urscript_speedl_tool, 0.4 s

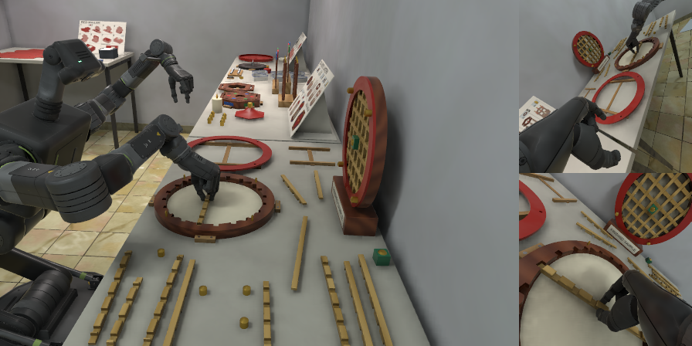R -124 519 954, 6 100 -1, 100 -6 -2, 2, tips 16 33 124, 16 55 126, 6 45 63, -10 43 56, -21 40 52. L -294 394 1514, 13 98 -12, -73 18 66, 41, tips 15 -8 124, 15 -85 126, 6 -44 74, -10 -40 66, -21 -39 60. Base. Camera 547, 1 42 91, 100 -4 0

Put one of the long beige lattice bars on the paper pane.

speedl(in_tool([0.000, 0.000, 0.000, 0.00, 0.00, 0.00]), a=5) # right
rq_move(244) # right
set_thumb([-0.001, -0.022, 0.005]) # right
set_index([-0.003, 0.026, 0.006]) # right
set_middle([0.000, 0.000, 0.000]) # right
set_ring([0.000, 0.000, 0.000]) # right
set_little([0.002, 0.000, -0.002]) # right
speedl(in_tool([0.000, 0.000, 0.000, 0.00, 0.00, 0.00]), a=5) # left
rq_move(147) # left
set_thumb([0.000, 0.000, 0.000]) # left
set_index([0.000, 0.000, 0.000]) # left
set_middle([0.000, 0.000, 0.000]) # left
set_ring([0.000, 0.000, 0.000]) # left
set_little([0.000, 0.000, 0.000]) # left
set_base([0.000, 0.000, 0.000])
